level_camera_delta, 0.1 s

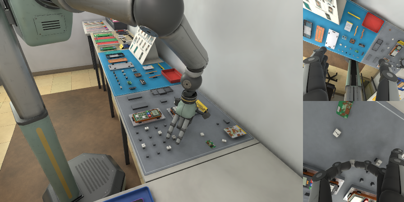R 147 531 577, 1 100 1, -63 1 -77, 6, tips 0 -15 129, 23 96 135, 0 9 131, -23 95 135. L -58 128 1158, 0 100 0, 65 0 -76, 126, tips 0 76 145, 23 -74 147, 0 -74 147, -23 -74 147. Base. Camera 557, 0 56 83, 100 0 0

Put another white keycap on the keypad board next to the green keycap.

R455485527500515500496t500502499i500504497m500498499r500500500 L499500500 B500500500
